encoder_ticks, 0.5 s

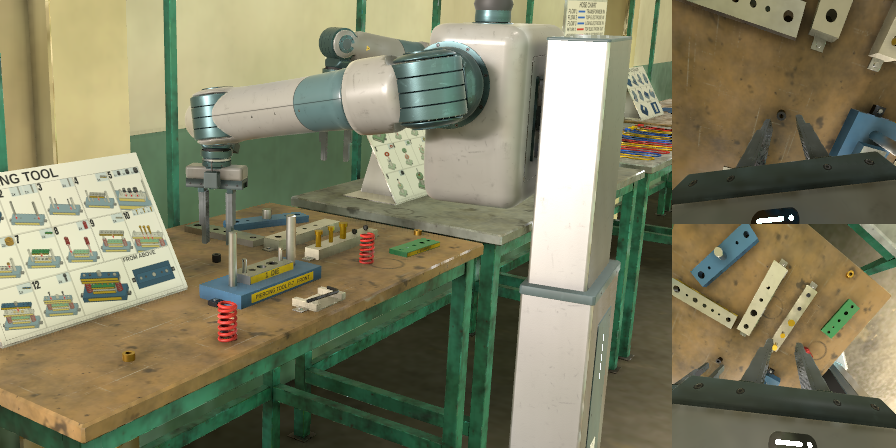R joints 83 60 -75 119 -89 99 -48, 516 -334 228, 0 0 -100, -96 -28 0, 41. L joints 80 -4 -95 55 84 -81 -14, 685 -96 57, -1 0 -100, -96 -29 1, 44. Torso joints 739. Base. Camera -402 1490 579, 43 -87 -24, -89 -45 3
2994,2736,1194,3402,1038,3178,1501,41,2954,2001,972,2669,3004,1125,1891,44,739,0,0,2048

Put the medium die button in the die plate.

2993,2736,1194,3401,1038,3178,1501,41,2947,1991,970,2646,2995,1135,1879,44,739,0,0,2048
